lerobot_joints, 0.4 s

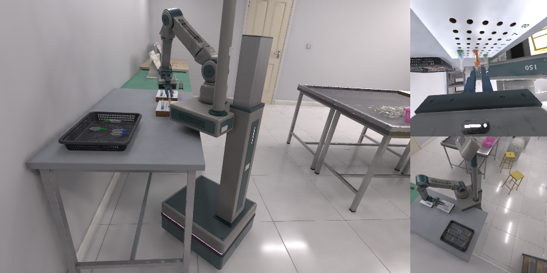R joints -2 48 -15 111 29 85 0, 360 28 106, -72 50 -49, -57 -82 0, 13. Torso joints 546. Base. Camera -587 969 465, 52 -74 -43, -80 -60 8
{"j1.pos": -1.8, "j2.pos": 48.3, "j3.pos": -15.2, "j4.pos": 111.4, "j5.pos": 28.8, "j6.pos": 84.9, "j7.pos": -0.1, "grip.pos": 11, "t1.pos": 545.8, "forward.pos": 0.0, "left.pos": 0.0, "turn_left.pos": 0.0}

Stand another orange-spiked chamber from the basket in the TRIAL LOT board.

{"j1.pos": -1.2, "j2.pos": 52.4, "j3.pos": -14.3, "j4.pos": 110.1, "j5.pos": 29.6, "j6.pos": 82.3, "j7.pos": -1.2, "grip.pos": 8, "t1.pos": 545.9, "forward.pos": 0.0, "left.pos": 0.0, "turn_left.pos": 0.0}
